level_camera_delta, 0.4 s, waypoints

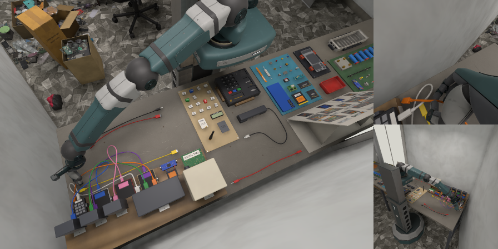R -432 862 73, 15 76 -64, -75 51 42, 0, tips 17 36 106, 20 50 108, 7 44 65. Base. Camera 1690, 3 93 38, 100 -3 0

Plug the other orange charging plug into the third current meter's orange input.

R497466530499510497501t501509496i501491494m500501498 B500500500
